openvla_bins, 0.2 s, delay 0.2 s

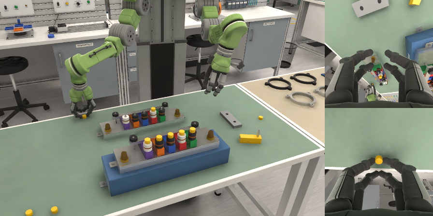R -352 19 1238, -11 71 69, -90 22 -37, 15, tips 18 -15 146, 18 16 146, -18 6 147, -18 -7 147. L 191 -74 1103, -24 83 50, 1 52 -86, 26, tips 18 21 146, 18 -21 147, -18 -20 146, -18 21 147. Base. Camera 680, 0 -85 -52

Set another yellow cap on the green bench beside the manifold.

129 115 118 128 128 128 0 128 125 130 128 132 131 128 132 131 128 124 131 128 128 128 128 128 128 53 128 128 128 128 128 128 128 128 128 128 128 128 128 128 128
